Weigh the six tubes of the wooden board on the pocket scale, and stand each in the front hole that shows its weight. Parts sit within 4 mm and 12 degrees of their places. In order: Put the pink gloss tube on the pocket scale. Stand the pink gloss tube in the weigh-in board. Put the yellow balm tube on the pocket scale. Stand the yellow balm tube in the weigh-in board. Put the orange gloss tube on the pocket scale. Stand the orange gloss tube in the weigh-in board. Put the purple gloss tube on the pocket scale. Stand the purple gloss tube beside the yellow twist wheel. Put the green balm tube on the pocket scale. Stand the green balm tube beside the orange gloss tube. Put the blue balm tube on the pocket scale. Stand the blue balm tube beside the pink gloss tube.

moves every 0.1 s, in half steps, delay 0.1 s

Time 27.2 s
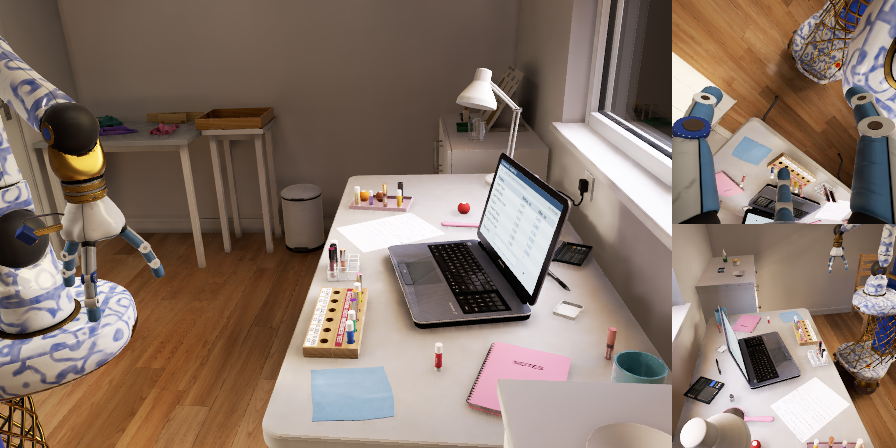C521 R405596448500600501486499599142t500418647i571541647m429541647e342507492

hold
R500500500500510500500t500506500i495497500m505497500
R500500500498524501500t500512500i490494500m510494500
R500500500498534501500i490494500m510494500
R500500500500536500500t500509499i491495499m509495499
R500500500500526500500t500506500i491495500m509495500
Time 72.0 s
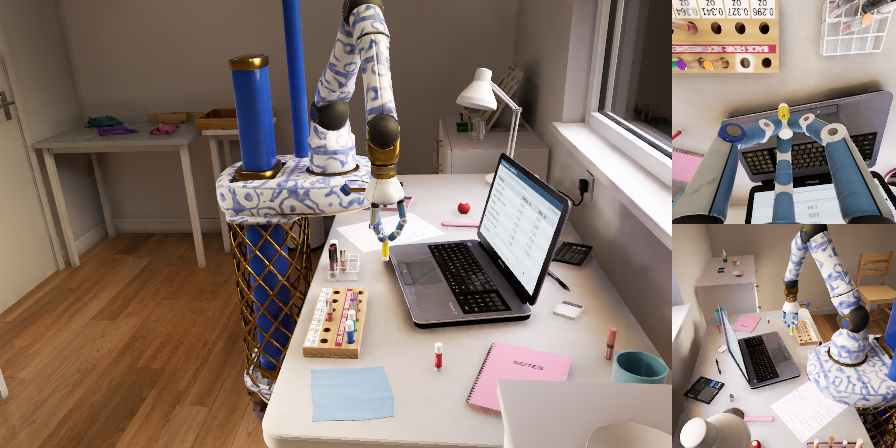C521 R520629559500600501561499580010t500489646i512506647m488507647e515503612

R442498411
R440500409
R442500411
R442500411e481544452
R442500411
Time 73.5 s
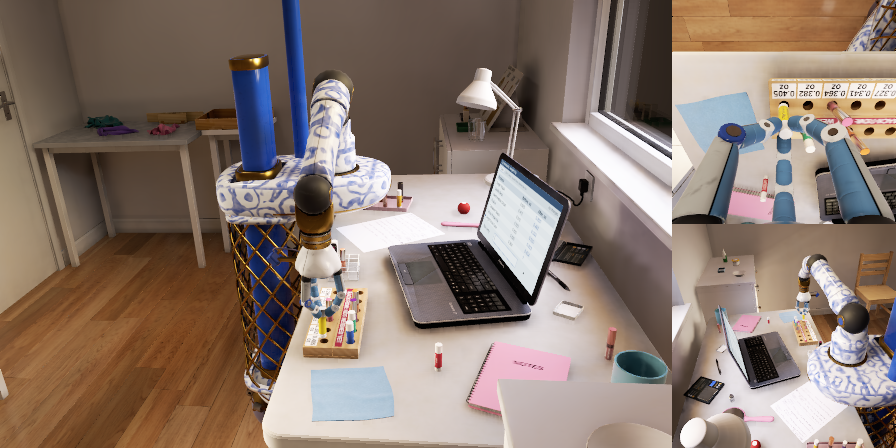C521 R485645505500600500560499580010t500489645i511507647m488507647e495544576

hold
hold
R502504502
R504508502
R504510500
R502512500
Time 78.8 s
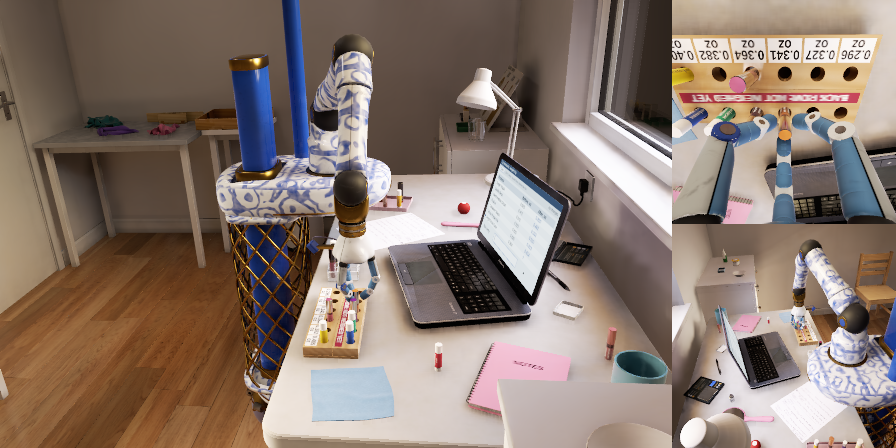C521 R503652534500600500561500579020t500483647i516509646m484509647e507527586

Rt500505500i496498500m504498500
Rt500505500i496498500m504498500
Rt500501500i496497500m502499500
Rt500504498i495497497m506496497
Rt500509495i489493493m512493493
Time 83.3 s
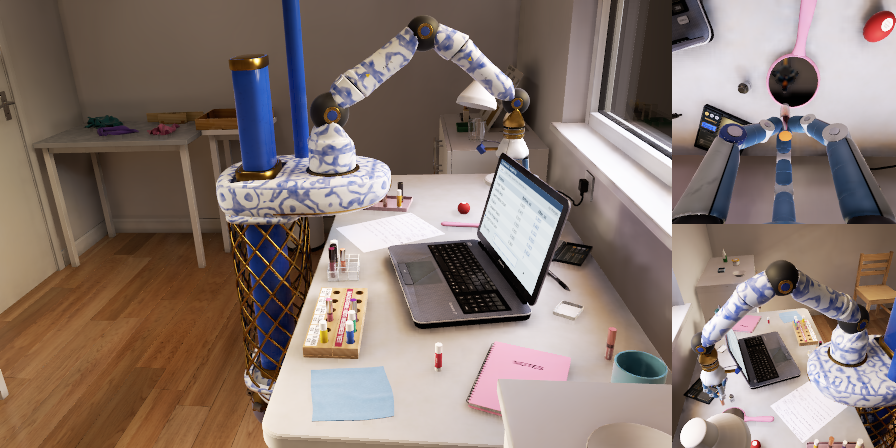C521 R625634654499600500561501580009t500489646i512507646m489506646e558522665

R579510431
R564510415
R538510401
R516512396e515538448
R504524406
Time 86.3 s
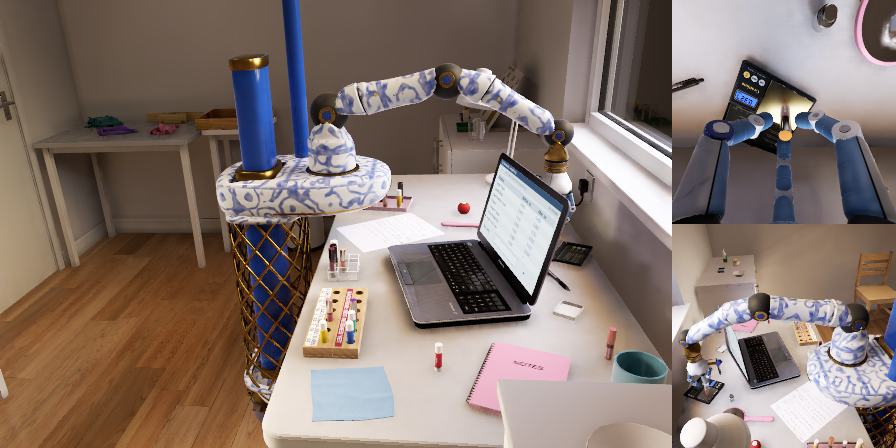C521 R642650620500600500561500580031t500477647i520512646m479512647e572552643

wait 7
Rt500505500i497498500m505498500
hold
Rt500505500i497498500m505497500
Rt500505500i496498500m505497500
Rt500505500m505497500
Rt500505500i496498500m505497500
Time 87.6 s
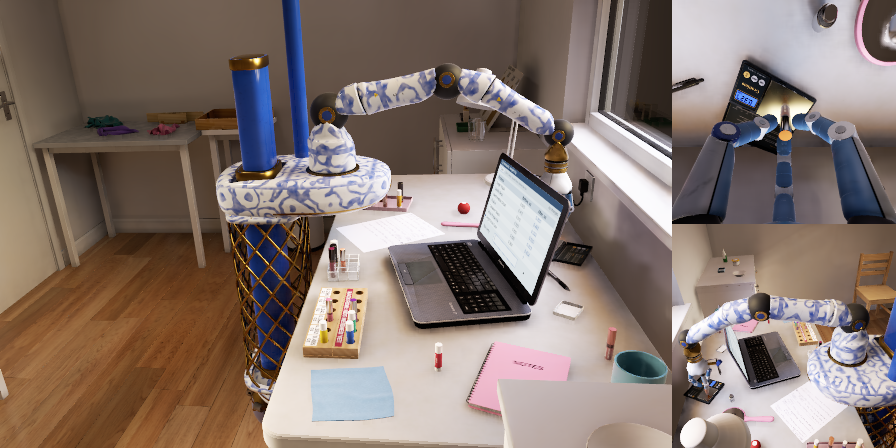C521 R642650620500600500561500580019t500484647i516509646m485509647e572552643

Rt500505500i496498500m505497500
Rt500505500i496498500m505497500
Rt500502499i498498499m504498498
Rt500506496i491495495m510494494
Rt500511493i485491491m515491489
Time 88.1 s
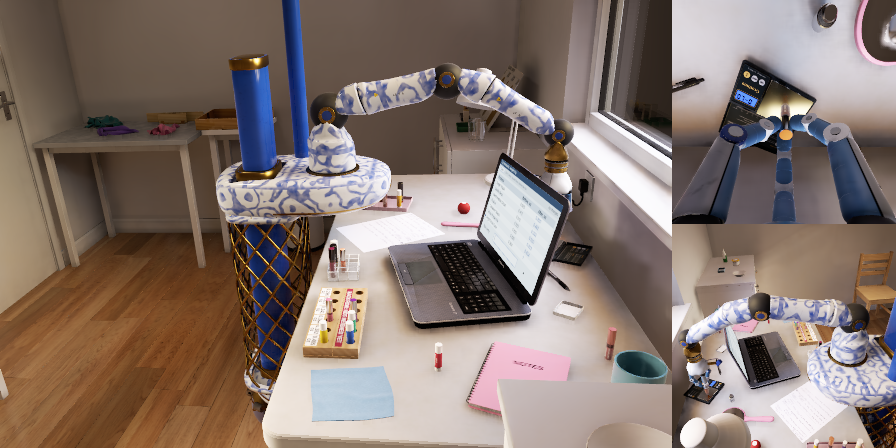C521 R642650620500600500561500580012t500488647i514508647m489507648e572552643

Rt500513493i484491490m516490489
R500488502m516491490
R500468502
R500452516
R499444544m515492490
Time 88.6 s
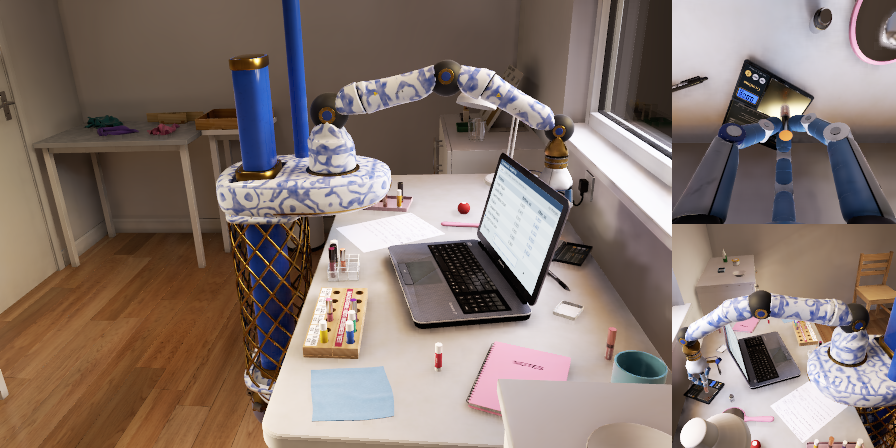C521 R642645620500600500561500580009t500488646i513507646m490506646e571550644

R497452572
R494472594
R480484598
R456488591
R433488577
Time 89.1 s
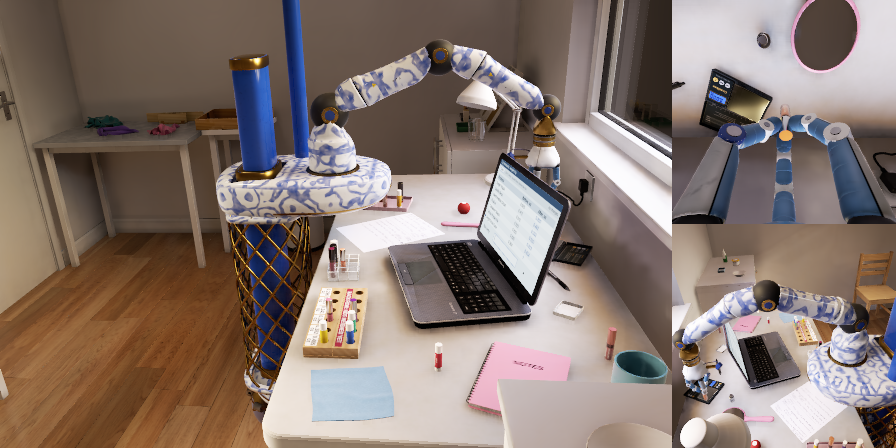C521 R639636643500600500561500580009t500489646i513507646m490506646e568538656

R417490560e455428545
R405488546
R399488536
R397488526
R396488514
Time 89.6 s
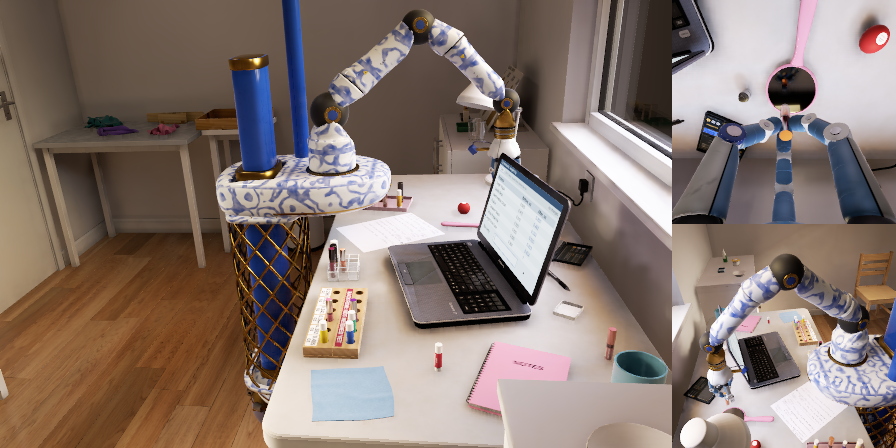C521 R614633657501600500561499579009t500489646i513507646m490506646e555518666

R396490496
R398490474
R407490452
R415492436
R423494425
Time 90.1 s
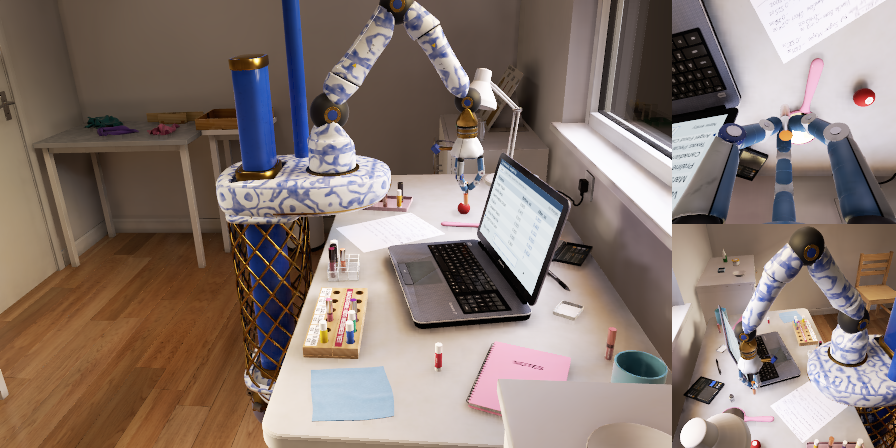C521 R587631651501600500561499579009t500489646i513507646m490506646e540503663

R428494419
R430496419e471484461
R430496419500500502500e473486463
R430496419
R428496419
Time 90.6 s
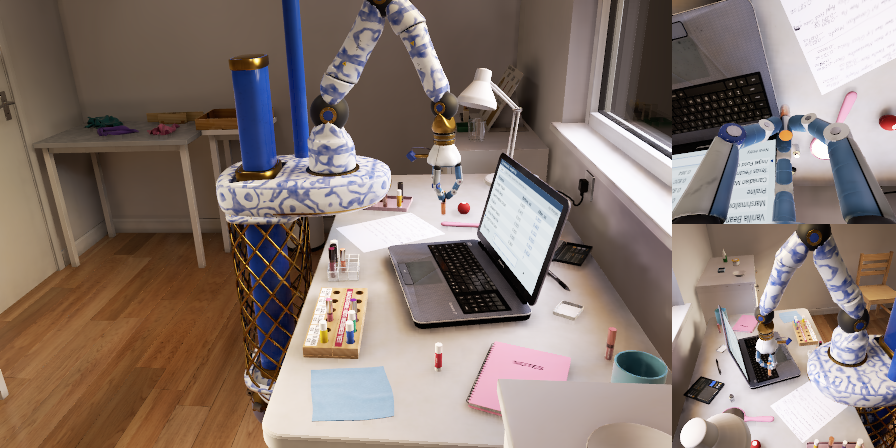C521 R567629629501600500561499579009t500489646i513507646m490506646e531497651

R427498421
R427500421
R427500421
R427498421
R427500421
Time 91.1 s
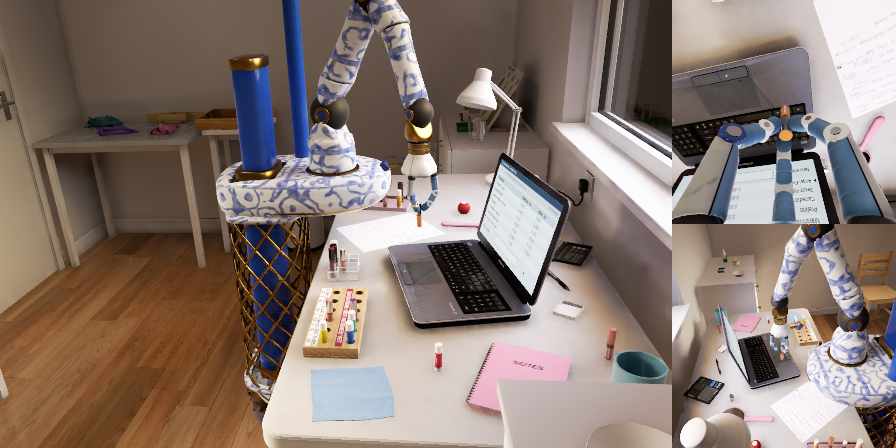C521 R547629607501600500561499579009t500489646i513507646m490506646e522495639

R427500421
R427500421
R427500423
R427500423
R427500421e485514458
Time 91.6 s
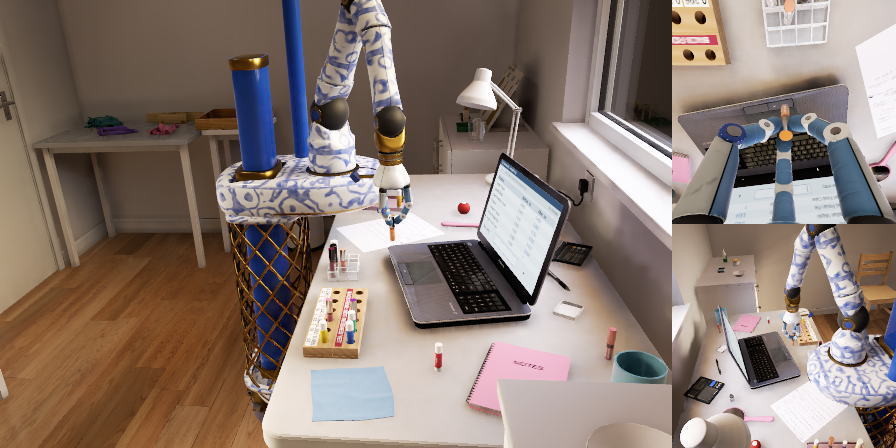C521 R526629585501600500561499579009t500489646i513507646m490506646e515496626

R427498421m515493492e485516458
R427498421e479518456
R427500423e475520454
R427502423
R429508423
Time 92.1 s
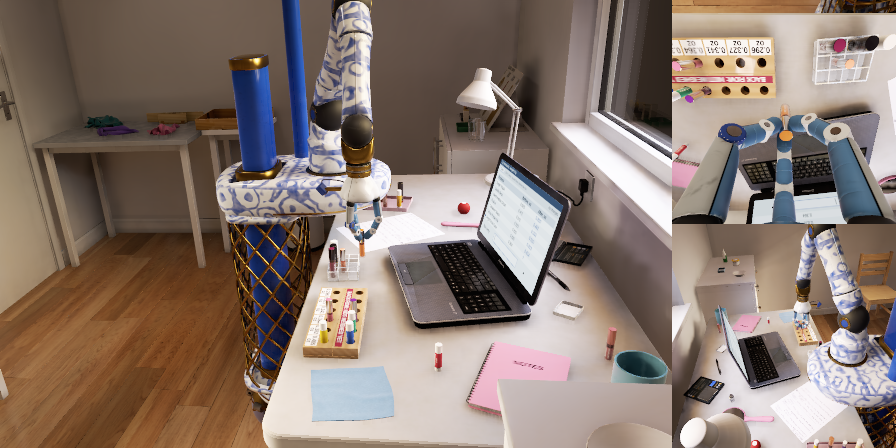C521 R506629563501600500561499579009t500489646i513507646m490506646e508500614

R429518425500500502500
R441538435
R461560455
R478564476e475542454
R492552490e477528470
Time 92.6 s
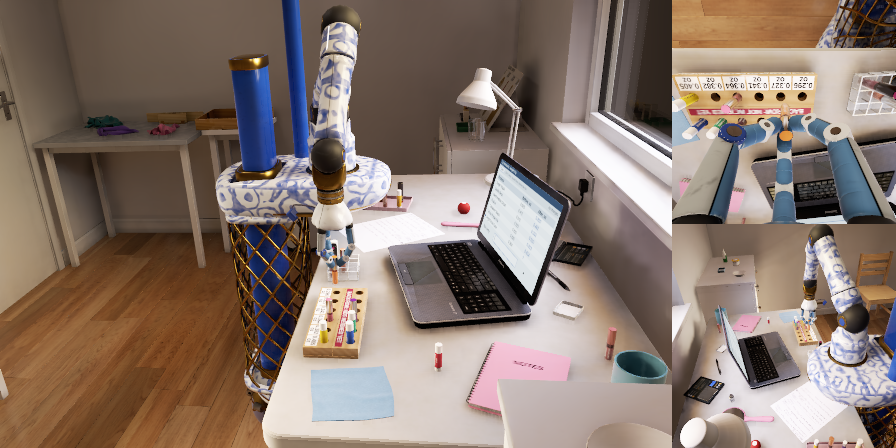C521 R491639547500600501561499579009t500489646i513507646m490506646e501511597

R500530498e486514484
R502512502t500511494i484492490m515492490
R502502502498500500500
R500500500
hold
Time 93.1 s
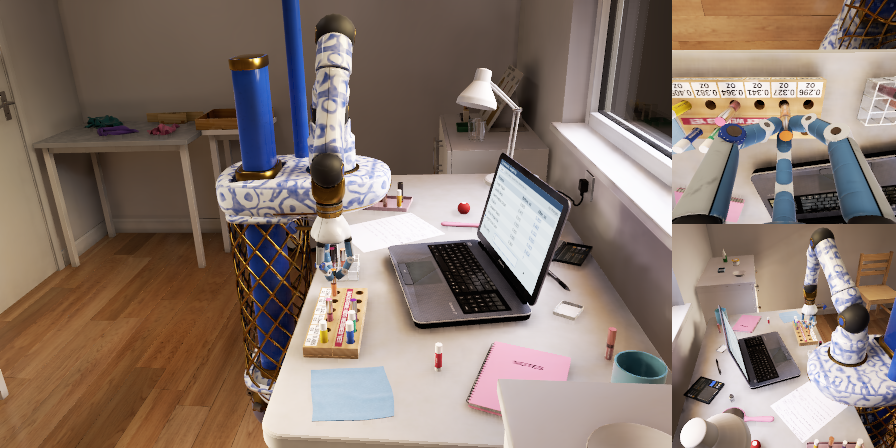C521 R490645546500600500561500579009t500489646i513508646m490506646e498516593

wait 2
R500502498
R500506498
R500510498
R500510500
R500512500
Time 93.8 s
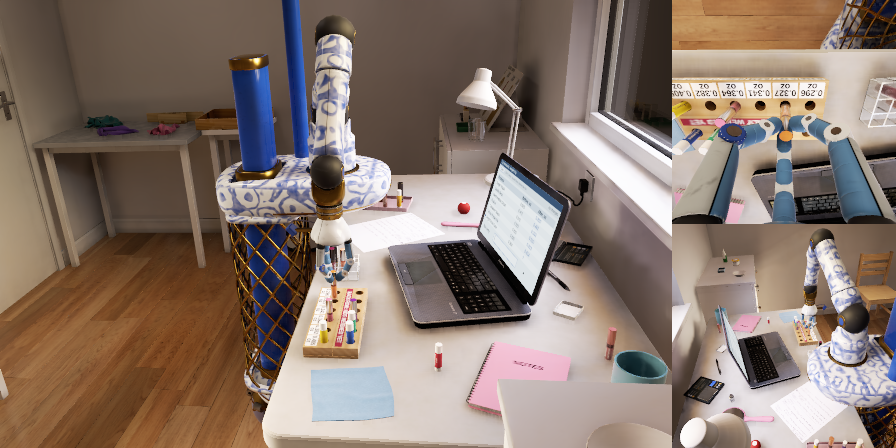C521 R490646546500600500561500579009t500489646i513508646m490506646e498517592

R500514500
hold
hold
hold
hold
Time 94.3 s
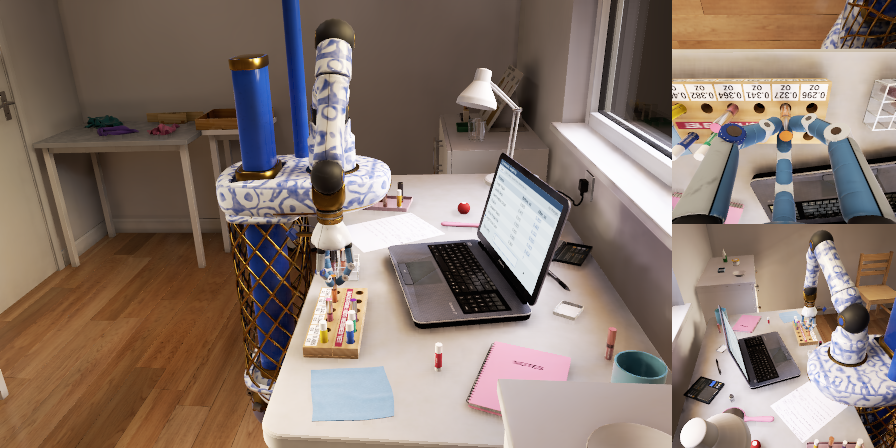C521 R490649546500600500561500579009t500489646i513508646m490506646e498518590

R498510500
R500518500
R500516500e490510492
R500512502t500508496i488493493m512494494e486506494
Rt500503499i496498498m504498498
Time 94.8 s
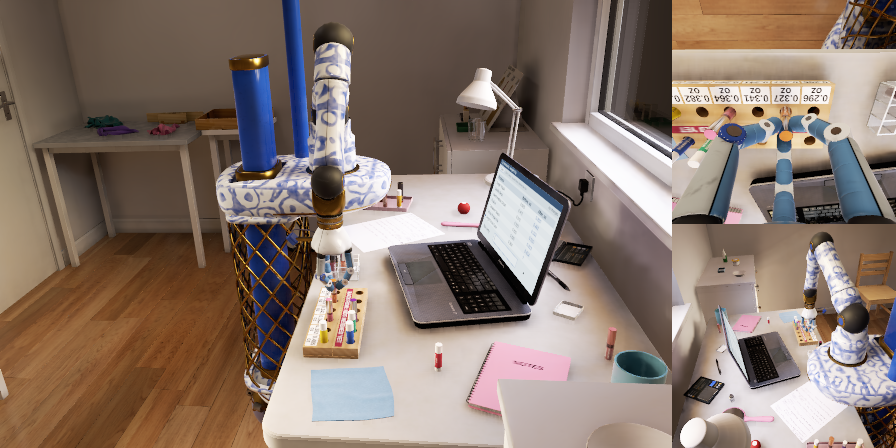C521 R490652546500600500561500579009t500489646i513508646m490506646e497520589

Rt500499500i501500500m499500500
Rt500499500i501501500m499501500
Rt500498500i501501500m499501500
Rt500498500i501501500m498501500
Rt500493500i505503500m494503500
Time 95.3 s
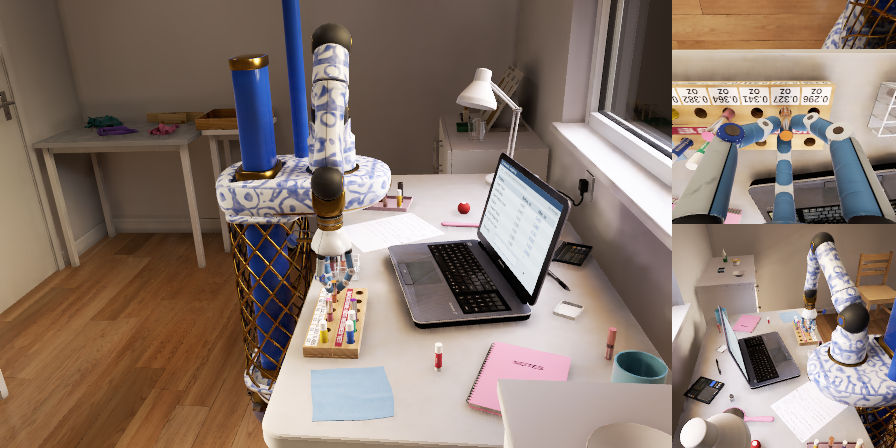C521 R490652546500600500561500579014t500487646i515509646m488507647e496520589

Rt500493500i505503500
Ri504502500
Ri501500500
R500496500t500499500
R500474500
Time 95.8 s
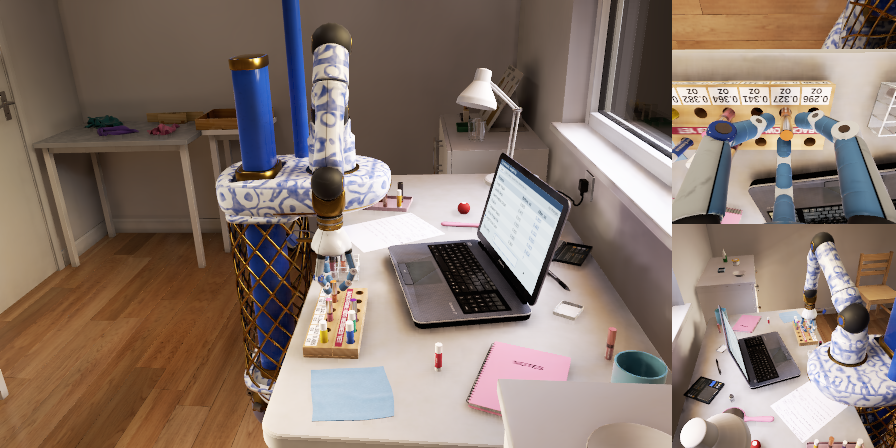C521 R490652546500600500561500579026t500479646i519511646m482510647e496520589

R502452494t500498501i501500501m498501500
R515448470
R527454441t500498500
R536476421
R540500417
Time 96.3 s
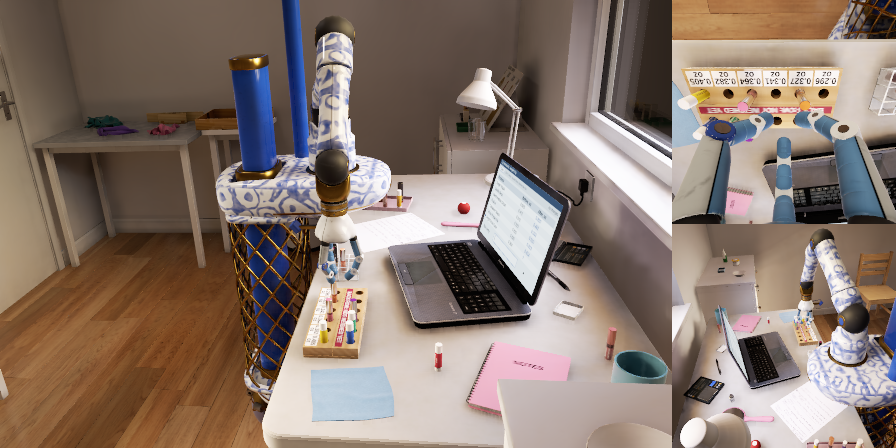C521 R494641537500600500561500579030t500477647i520511647m481511647e498517592

R533512433
R523516454
R510510476
hold
R500500500
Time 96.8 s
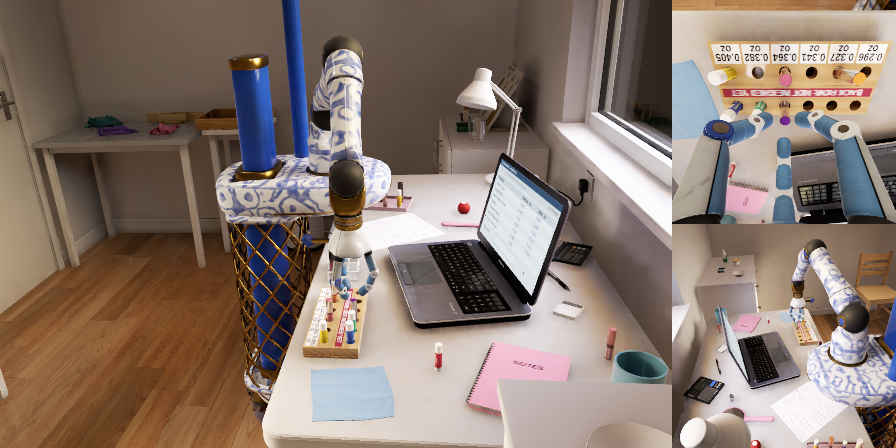C521 R501644523500600501561500580030t500477647i520511647m480511647e501527585

hold
R500502500
R502518500
R502534500
R502538500
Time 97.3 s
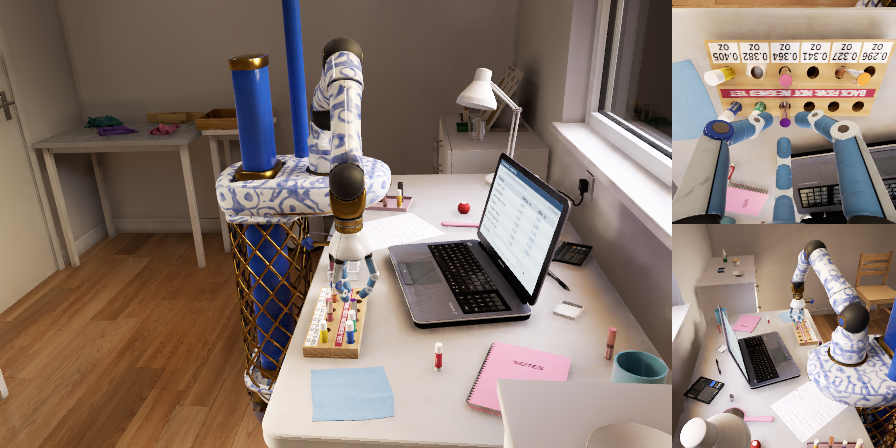C521 R501646523500600500561500580030t500477647i520511647m480511647e501528584

R502532500
R502520500
hold
hold
Rt500503500i497498500m503498500
Rt500505500i495497500m505497500
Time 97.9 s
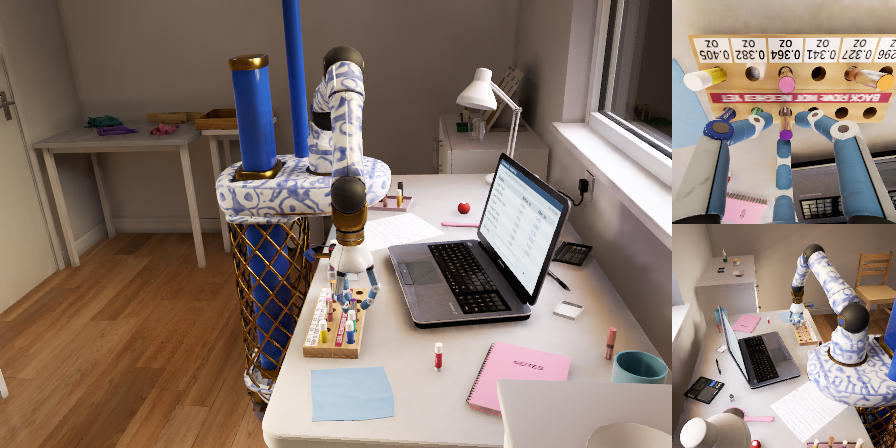C521 R501652523500600500561500579030t500477647i520511647m480511647e502532582

Ri495497500
Rt500505500i494497500m505497500
Rt500505500i494497499m505497499
Rt500505500i494497499m505497499
Rt500505500i495497500m505497500
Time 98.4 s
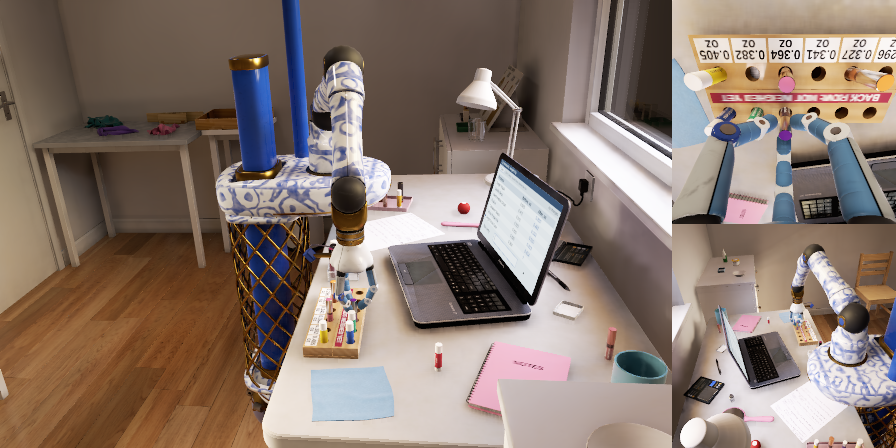C521 R501652523500600500561500579016t500484647i513508647m486508647e502532582

Rt500505500i499500500m500501500
Rt500504498i493497496m506497497
Rt500508495i487493491m513493492
R500498500t500511493i482489488m518489488
R500478500m517491489
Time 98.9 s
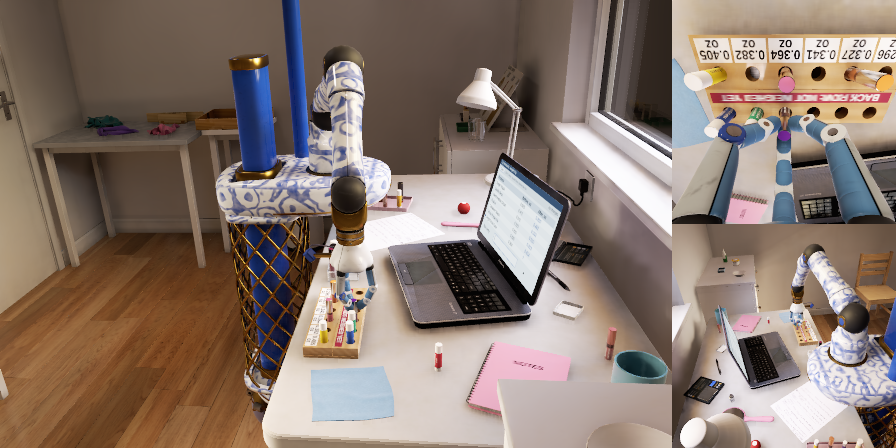C521 R501652523500600500561500579011t500487646i511507647m488507647e502532582

R500456502i484491490
R502430504m516492490
R506414510e509448536
R519420534
R539436563
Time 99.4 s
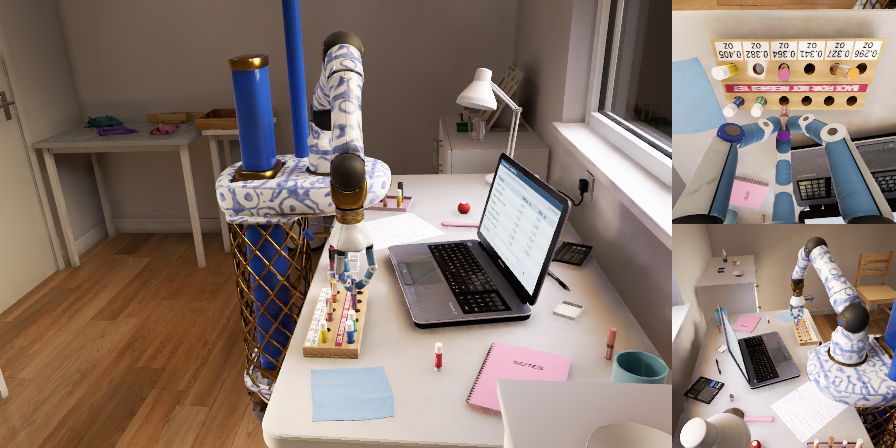C521 R502638524500600500561500579009t500488646i511506646m488506646e502523588

R550460581
R556482589
R558494593
R558498595
R558500593
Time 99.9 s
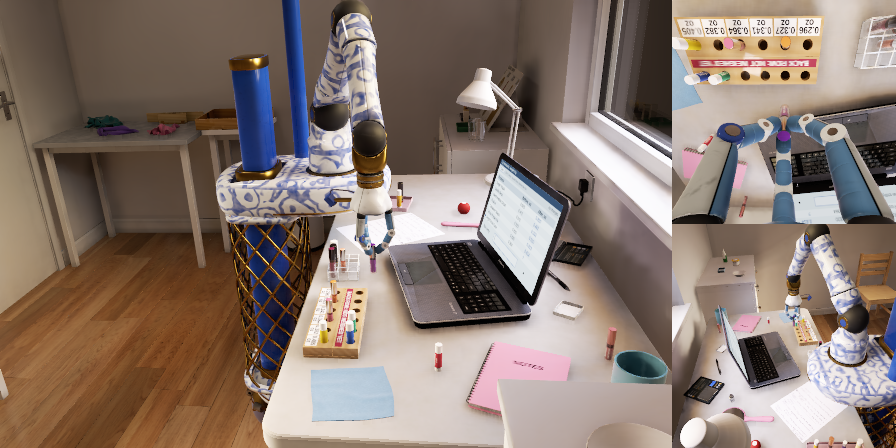C521 R515628546500600499561501579009t500488646i511506646m488506646e508507603

R558502593
R556500593
R556500593
R556500593
R558500593i483492490
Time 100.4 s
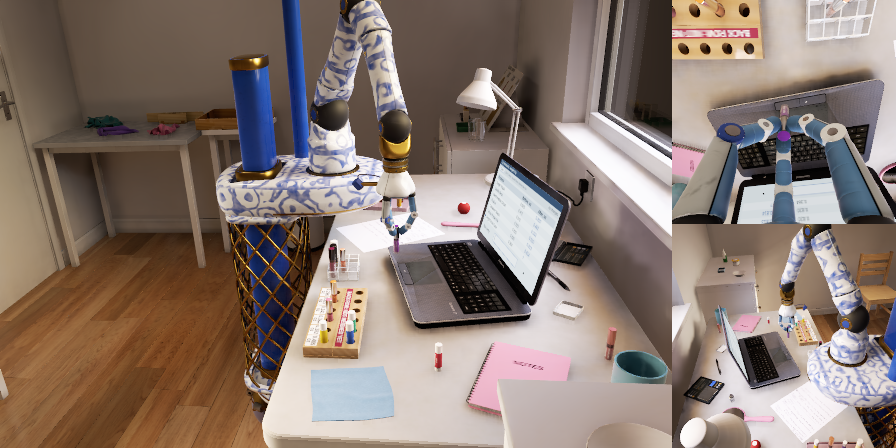C521 R531628572500600499561501579009t500488646i511506646m488506646e514500618

R558500593
R556500593
R556500593
R558500593e523492550
R558500593e525494550
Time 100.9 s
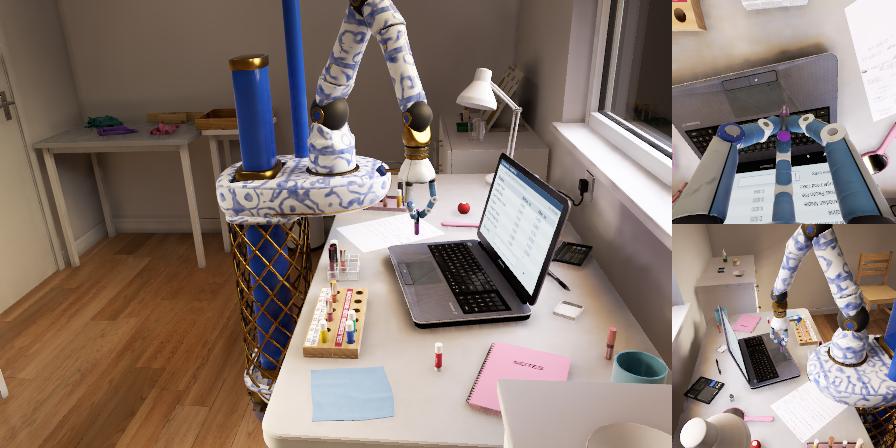C521 R547628598499600499561501579009t500488646i511506646m488506646e520496631

R558500591
R558500589
R560502589
R564502587
R566502585500500498500
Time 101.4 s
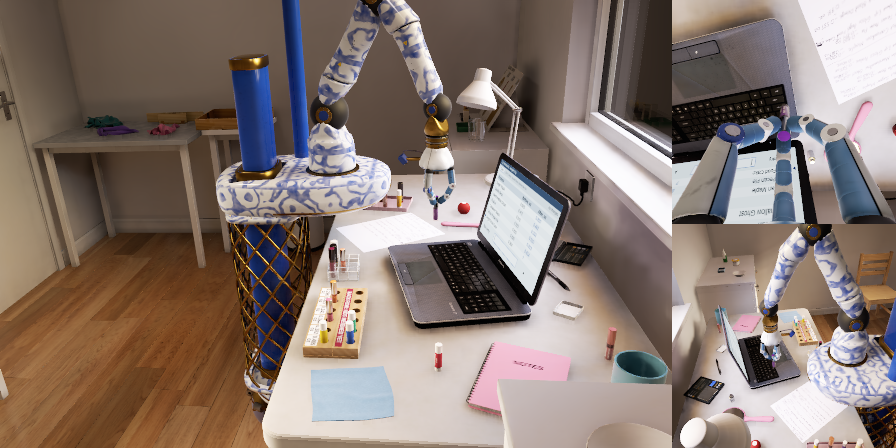C521 R563629623499600500561501579009t500488646i511506646m488506646e527496644

R568504585
R570504583
R574504581
R577506577
R585508566
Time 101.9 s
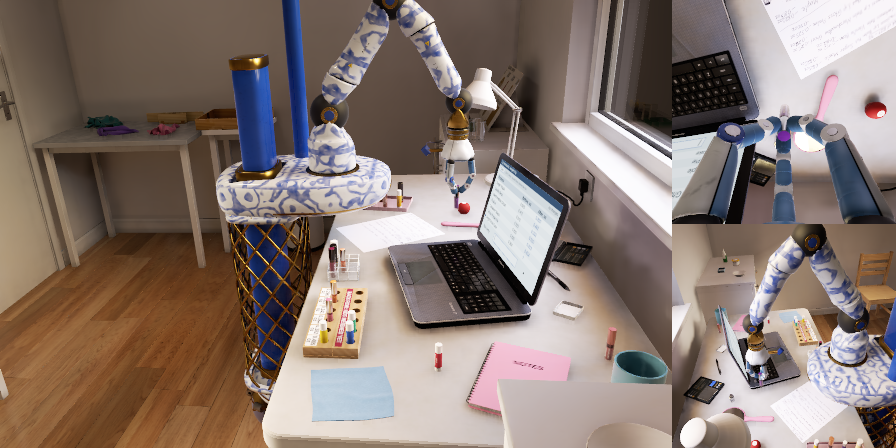C521 R582630646499600499561501579009t500488646i511506646m488506646e536500656

R593508550
R601508528i483493490m517493490e554546519
R606510506e556554509
R606510486
R605510470
